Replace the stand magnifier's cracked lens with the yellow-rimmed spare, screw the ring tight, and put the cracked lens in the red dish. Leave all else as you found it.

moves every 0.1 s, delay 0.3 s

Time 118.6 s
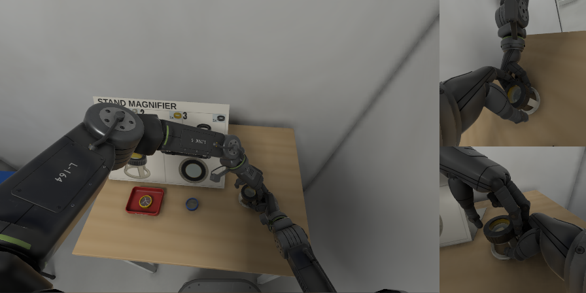C554 R526673321433564539550500586010t511523604i512556605m505536563r492534555l482532550e564623215 L523662323499600501404499529066t512500604i520422606m505421605r492466555l482467550e449571309 E500554

Rt501498501 L499498500500471499500e523471502
Rl501501500 L499499500500468499500e518483501
L498500501500461500500e512491500
Rt501500500 L497501500500454501500e507501499
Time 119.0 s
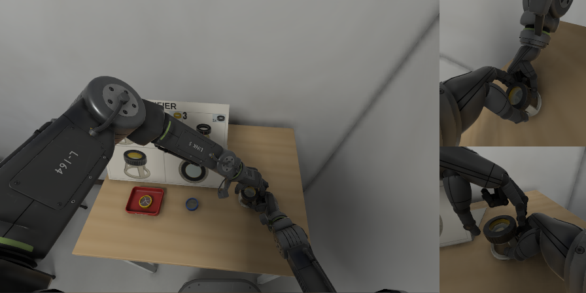C554 R526673321433564539550500586011t511523604i512556605m505536563r492534555l482532550e564623215 L523662323500600500400500494066t512500604i520422606m505421605r492466555l482467550e453562311 E500554

Rt501501500 L497501500500448502500i500499500e497515498
L498501499500441502500e487536495
L498501498500435502500e481558489
L497500498499434501500e483571482
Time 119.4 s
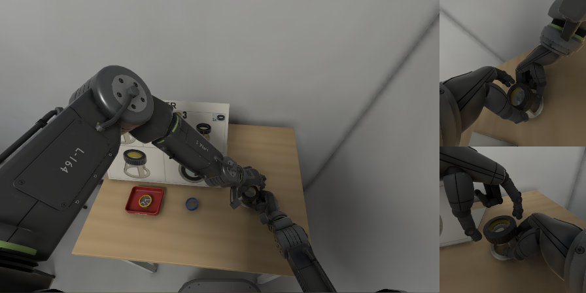C554 R526673321434564539550500587012t512522605i512556605m505536563r492534555l483533550e564623215 L523662323502600501416502446066t512500604i520422606m505421605r492466555l482467550e457559311 E500554

L496500498499437501500e494567477
Rl500499500 L496501499499448501500
L498501499500462501500t500498500m500501500e510535482
Rl499499500 L499501499501477500500t500492500i500506500m500507500
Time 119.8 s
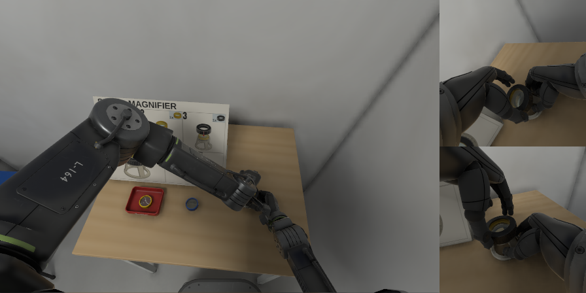C554 R526673321434564539550500587011t512522605i512556605m505536563r492534555l483533550e564622216 L524662323500600500462501408067t512500604i520421606m505421605r492466555l482467550e453572309 E500554

Lt500487500i500510500m500512500
Lt500488500i500510500m500512500
Lt500501500i500510500m500505500
L500499500500501500500t501487500i500504500m500505499r500500499
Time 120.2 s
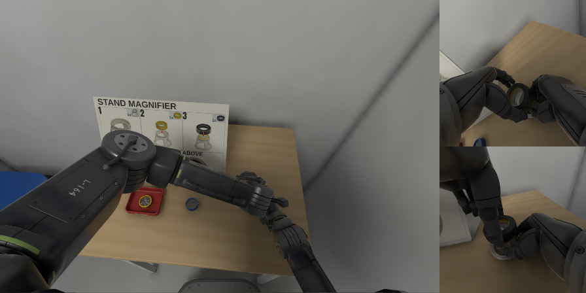C554 R526673321434564539550500587011t512523605i512556605m505536563r492534555l482532550e564623216 L522662323499600500502500400058t512496604i520425606m505425606r492466555l482467550e454585303 E500554

Rl500501500 L500499499500501500500t503469495i499510499m500512497r500500498l500499498
L500499499t505453486i498517497m500518494r500500497l501500498
Li498520497m500519494l501500498
Rt500499500l501500500 Lt504456485i498522496m499522493r500500498l501500498
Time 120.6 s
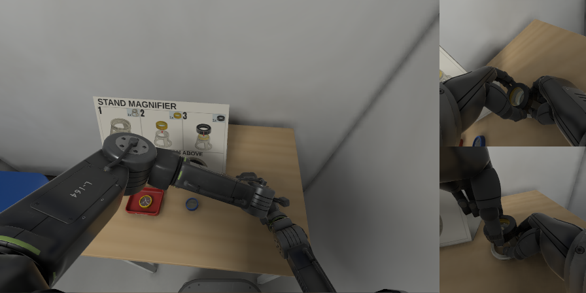C554 R526673321433564539550500586010t513523605i512556605m505536563r492534555l482532550e564623216 L523662323499600500503500400051t512493605i520429606m505431606r492466554l482467549e455586303 E500554

Li498523496r500500498
L500500499500501500500m500522493r500500498l500500498
Rt499498500 L502502497500505500500
L503504496500510500500r500500498l500500498
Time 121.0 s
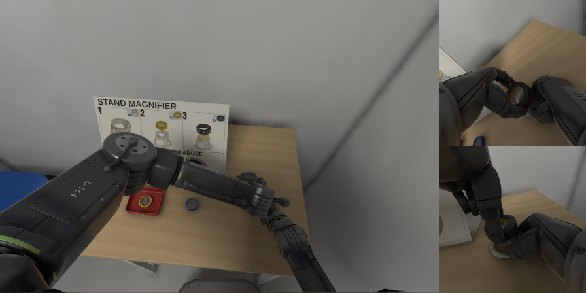C554 R526673321434564539550500586009t513524605i512556605m505536563r492534555l482533550e564623216 L523662323499600500503500400049t512491605i520429606m504431605r492466552l483467547e455586303 E500554

L502504496500516500500t504458486i498522496r500500498
Rt500497500 L501503497500521500500
L500503498500524500500t503459487i499521496m500521494r499499498l500499499
Rt500499500 L499503499500525500500e482496504
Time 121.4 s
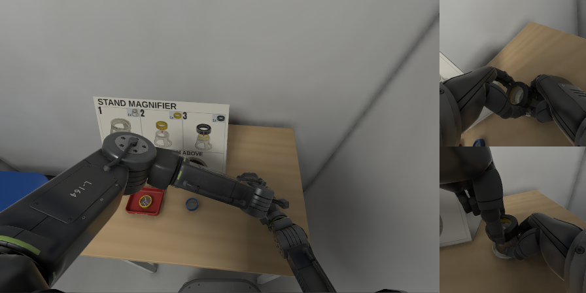C554 R526673321434564539550500587010t512524604i512556605m505536563r492534555l482533550e564623216 L524662323499600500497500400049t512491605i520429606m505431605r492466550l482467545e454586303 E500554

L499503498500526500500t502460488i499520497m500520495e480501501
L499503498500526500500t502461488m500519494r500499499l500499499e478504499
Ri500501500 L499503498500526500500t501462489m500519495
Rl500500501 L499503498499526499500r500499499
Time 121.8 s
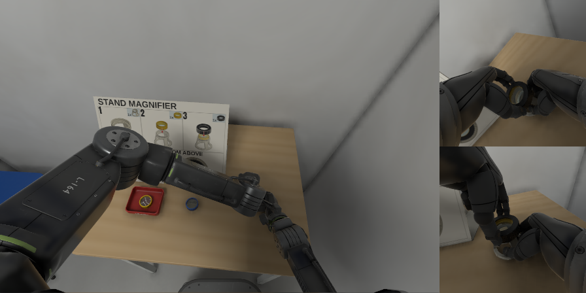C554 R526673321434564539550500586010t513523604i512555605m505536563r492534555l483533550e564623216 L524662323499600501473500404049t513491605i520429605m505431605r491465548l482466543e451584305 E500554

Ri500502501 L499503498499526499500t500461488i499521497m500520494r500499500e485495502
L499503498499525499500e487497501
Ri500504501 L499503498500520500500t498459487i499523497m501521494
Ri500505501 L499503497500515500500t498458486i499524497e492501499
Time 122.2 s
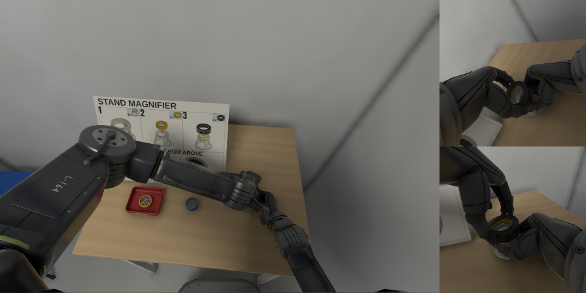C554 R526673321434564539551500586009t513523604i513553605m505536563r492534555l483533550e564623216 L524662323500600500445500417049t516491605i519428605m504431605r492464547l482465543e444583305 E500554

Rt498500501 L499503497500512500500t497458485i499524496m501522493
Rt497501500i500506501 L499503497500511500500i499525496
Ri500507501 L500503497500510500500
Rt496501500i500507501l499500499 L499502497500510500500t496459486
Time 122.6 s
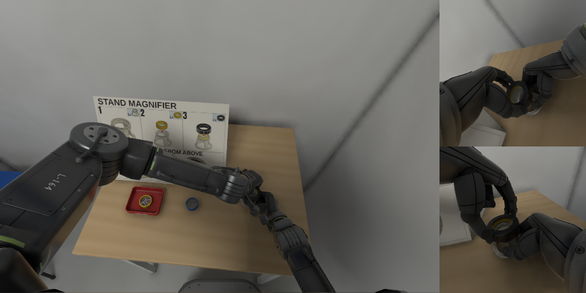C554 R526673321434564539551500586010t514522604i513552605m505536563r492534556l483533551e564623215 L524662323500600501432500427049t516490605i519427605m504430605r492464547l482465543e441582306 E500554

Ri500508501 L499502497499510500500
L499503497499510500500e498499500
Rt495501500i500508501 L499503497499510500500t495459486i500525496m502523493
Ri500508501 L499503497500510500500
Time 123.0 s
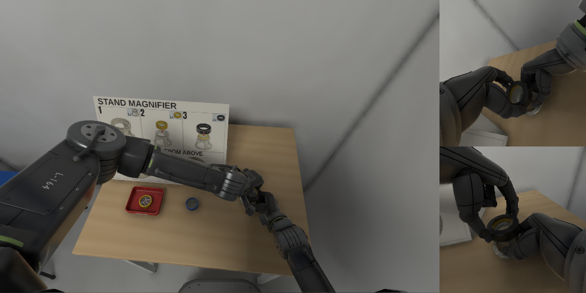C554 R526673321434564539551500586009t515523605i513553605m505536563r492534555l482533550e563623215 L524662323500600501425501434049t515490604i518427605m503430605r492464547l482465543e441581306 E500554

R500500500500500500500t494500500i500509501 L499500499500499500500e500500500
R500500500t493500499l501499500
Rt492499499i500509501 Lt493459485
Ri500509500
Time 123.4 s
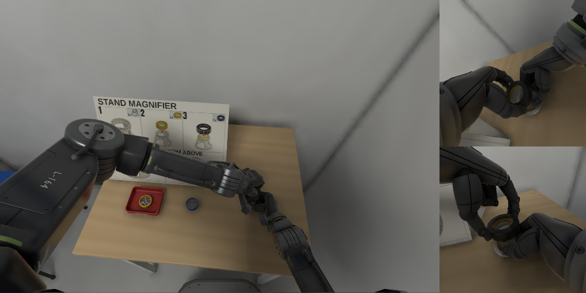C554 R526673320434564539551500586009t515524605i513553605m505536563r492534555l482533550e563623215 L524662324500600501420500440049t515490604i518427605m504430605r492464547l482465543e440581306 E500554

Rt491498500
Rl500501500 L499500498
Rt490497500 L499500498500501500500
Rt496502499i500500501m500500499 L498500498500496500500t496460486i499525496
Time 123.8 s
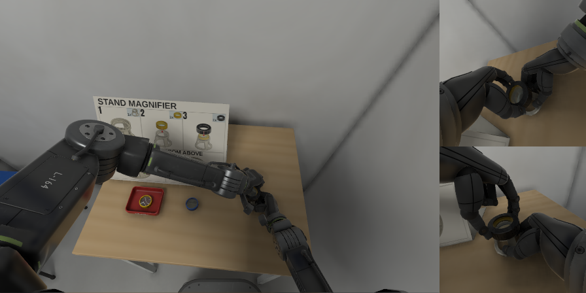C554 R526673320434564540552500586008t515525604i513555605m505536563r492534555l482532550e562623214 L524662324500600501423501436049t513490604i519427605m505429605r492464547l482465543e440581306 E500554

Rt498507498i501493499m500500497r500500498l500500498 L498500497500489500500
Rt499512496i502488497 L497500497500477501500
Rt498510497i501493497m500500497r500500498 L497501497500466501500t498462487i498524496e507522489
Rt497497501i499507502m500500502r500500501l500500502 L496501497500457501500t501463489i498523497m499524494
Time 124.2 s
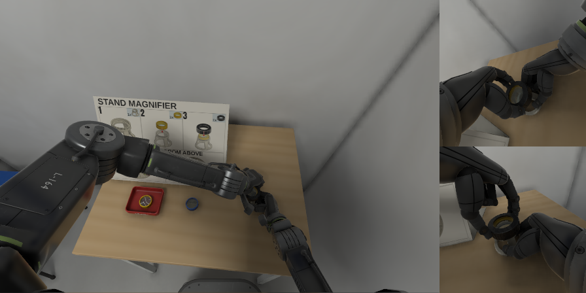C554 R526673320434564540552500586008t515525604i513554605m505536562r492534555l482533550e562623214 L524662324500600501425501434049t511490604i520427605m505429605r492464547l482465543e440582306 E500554

Rt495495501m500500502l500500502 L496500496500452500500t503464489
Rt496495501l500500502 L496500496500451500500t505465490i497521497e524525484
Rt495498500m500500501r500500501l500500502 L497500497500454500500t508466491i496518497m499522494e531511492
L498500497500462501500t510467492i496516498m498520495e537486507
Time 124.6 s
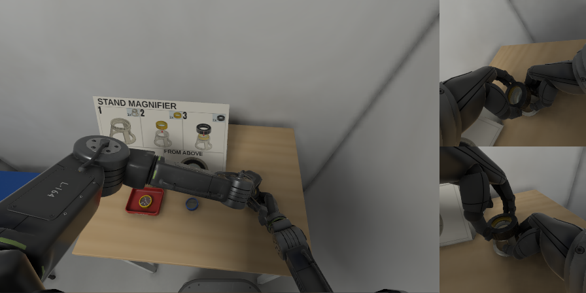C554 R526673320434564539551500586009t515523605i513553605m505536561r492534555l482533549e563623215 L523662323500600501459500409048t503490604i522429605m507428605r492464547l482465543e443590301 E500554

L498500497500472501500t508477497i498511499m499514497e537472515
Rt500499500 L498499499500483501500t501493500i500503500m500504500
L497499500500491501500t497500499i501500500m501499500
Rt500501500 Lt497500499i501499500m500498500
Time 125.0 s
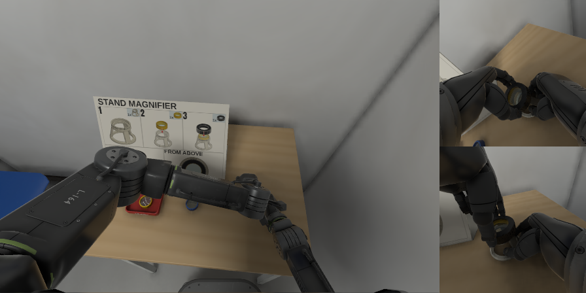C554 R526673321434564539551500586011t511522605i513555606m505536562r492534556l482533551e563623215 L523662322500600500499500400049t504491604i521430605m506429605r492464547l482465543e450592300 E500554

Rt500501500 L499500499t499500499i500498500m500498500
Lt500501500i500497500m500498500
Rt501501500l500501500 Lt502506500i499494500m500494500r500500501l500500501
Lt506511501i499490500m499490500l500501503
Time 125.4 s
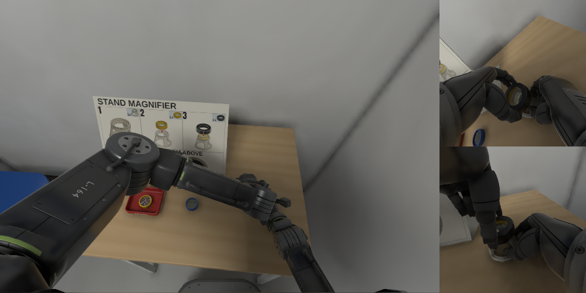C554 R526673320434564539551500586011t511522605i513555606m505536562r492534556l482533551e563623215 L522662322499600500510500400053t502493603i523428605m507427605r492464547l482465543e456586303 E500554

Rl500500499 Lt507507501i498494500m499493500r500502505l500502505
Lt506502501i498499500m499498500r500501503l500501503
R501497498 L499494499t504498501i499502500m499502500r500502504e503490505
R503493497 L499487499t503501501i500499500m499500500r500502503l501500501e505481509
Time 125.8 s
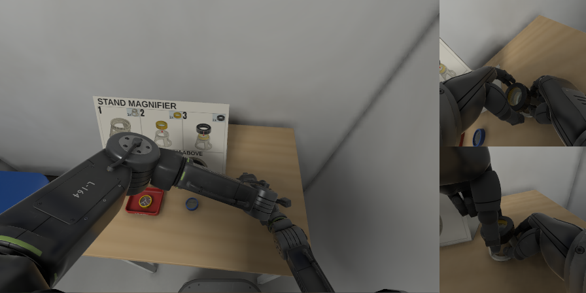C554 R526673320434564539551500586010t512523605i513555606m505536562r492534556l482533550e563623215 L522662322499600500510500400071t508503604i521419605m506418605r492465549l482466545e456586303 E500554

R508491494 L498480498t502507500i500492500m500494500r500501503e505471513
R514491490 L496476497t501509499i500492499m500491500l500500501e505466514
R518490486500501500500t500494500i499506500 L488473492i500494499l500500501e501460515
R519488483499503499500t500488500i499512500 L478472487r500499501l500500501e496453516
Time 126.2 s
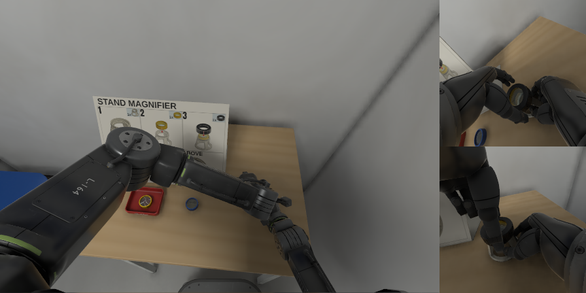C554 R526672320434564539551500586010t512523605i513555606m505536562r492534556l482533550e564622214 L522660322499600500510500400071t512503605i520419605m505419605r492467553l482467547e457584304 E500554

R517480478498506497500t500484500i500516500 L469471482l500500501e492450515
R514473471497510495500t500485500i500514500 L464472480l500500501e491452512
R512470470497511494500 L466475481e490457509
R510472473497511494500 L472480484e491466506
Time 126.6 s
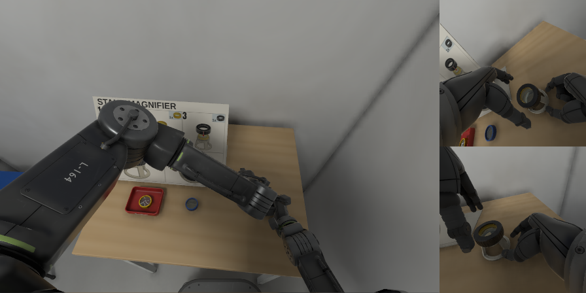C554 R532669316435564540552501585022t512515605i512564606m505536562r492534556l482533550e567620210 L518652319500600501510501400081t512510603i520411604m505411605r492466555l482467549e457572308 E500554

R507480481498508496500 L481487489l501500501e495479503
R504489489 L490493494
hold
R501498498
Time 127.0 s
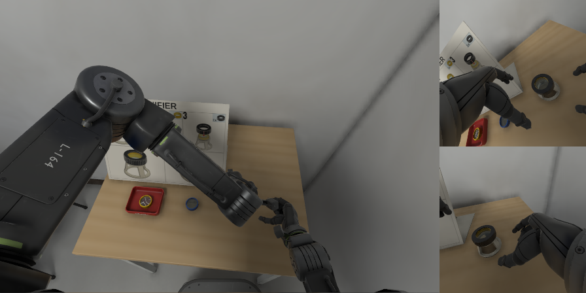C554 R537660307444570545562500578040t512503605i512575606m505536562r492534556l482533550e559615197 L508644314500600501510501400081t512511603i520411604m505410605r492466555l482467550e454557313 E500554

hold
hold
hold
hold
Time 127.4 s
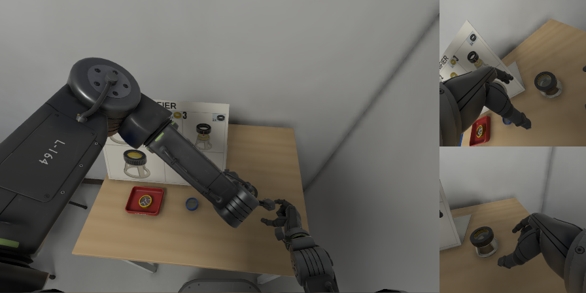C554 R537658306445570545564500577041t512503605i512575606m505536562r492534556l482533550e558614195 L507643313499600500510500400081t512511603i520411604m505410605r492466555l483467550e453555312 E500554

hold
hold
hold
hold
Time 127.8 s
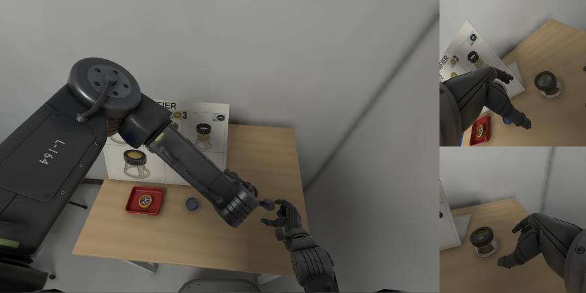C554 R537658306445570545564500577041t512503605i512575606m505536562r492534556l482533550e558614195 L507643313499600500510500400081t512511603i520411604m505410605r492466555l483467550e453555312 E500554

hold
hold
hold
hold
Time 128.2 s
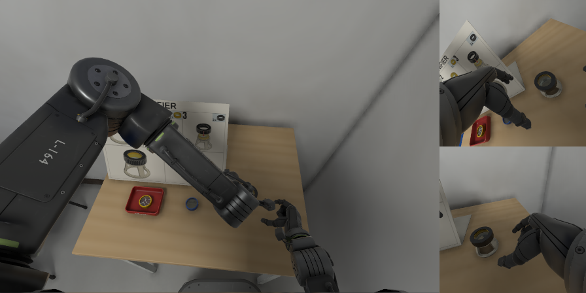C554 R537658306445570545564500577041t512503605i512575606m505536562r492534556l482533550e558614195 L507643313499600500510500400081t512511603i520411604m505410605r492466555l483467550e453555312 E500554

done
